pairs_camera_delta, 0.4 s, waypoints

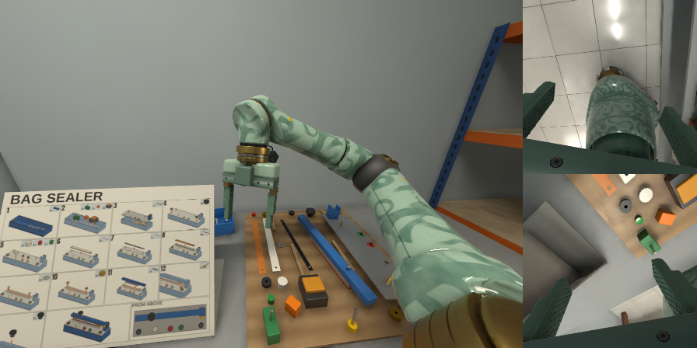R -29 93 379, -8 99 13, 94 12 -31, 85. L -369 416 -83, 6 95 31, 25 -31 92, 110. Base. Head -46 20. Camera 425, 0 -94 -35

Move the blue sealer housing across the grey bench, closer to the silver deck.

R: position x=-1 y=+5 z=+24 rotation rx=-3.0 ry=+15.0 rz=+7.4 grip=-5 | L: position x=+0 y=+0 z=+0 | base forward=+0 left=+0 turn_left=+0.0
